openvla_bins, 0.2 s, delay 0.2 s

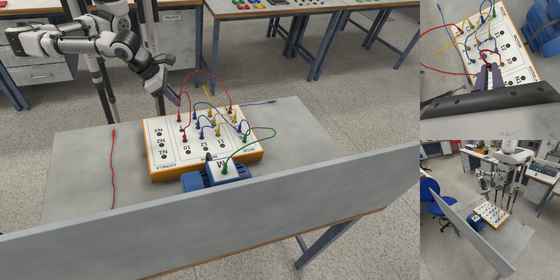R -111 -133 820, 53 55 65, 7 73 -68, 10. Base. Camera 746, 5 -67 -74

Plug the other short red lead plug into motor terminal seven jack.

127 146 148 129 129 128 0 128 128 128
